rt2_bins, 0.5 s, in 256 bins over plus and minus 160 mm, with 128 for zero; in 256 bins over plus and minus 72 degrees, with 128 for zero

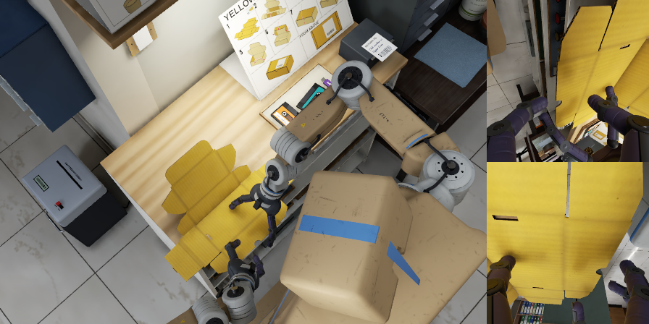R 331 -15 13, 4 48 -88, -100 0 -4, 126, tips 0 -74 146, 0 74 147. L 282 51 29, 48 -49 -73, 87 14 48, 49, tips 0 33 146, 0 -33 147. Base. Camera -8 224 1347, 33 -24 -91, -69 -72 -6

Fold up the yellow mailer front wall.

0 128 127 133 126 137 130 18 128 128 128 128 128 128 148 120 111 131 125 130 155 128 128 128 128 128 128 128 128 128
